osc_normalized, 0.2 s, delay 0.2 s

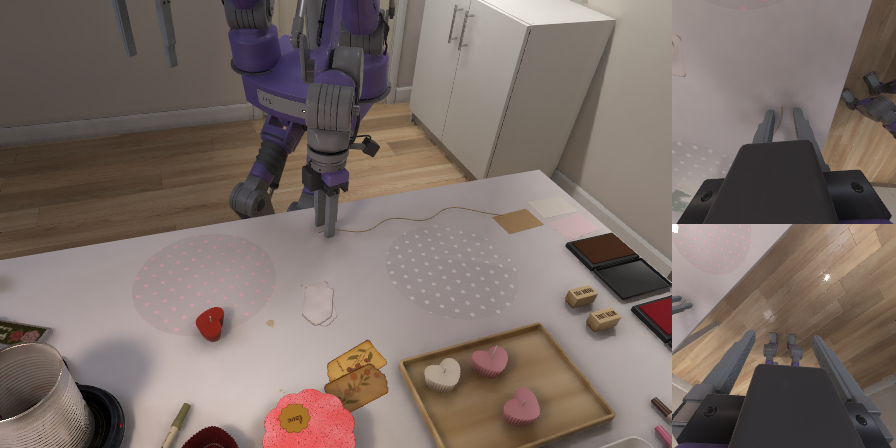R 519 33 271, 0 0 -100, 0 -100 0, 80. L 500 368 12, 0 0 -100, -54 -84 0, 26. Camera 1115 667 583, -70 -32 -64, -44 90 5

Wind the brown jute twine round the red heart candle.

[0.000, 0.000, 0.000, 0.000, 0.000, 0.000, -1.00, 0.000, 0.000, 0.000, 0.000, 0.000, 0.000, 1.00]
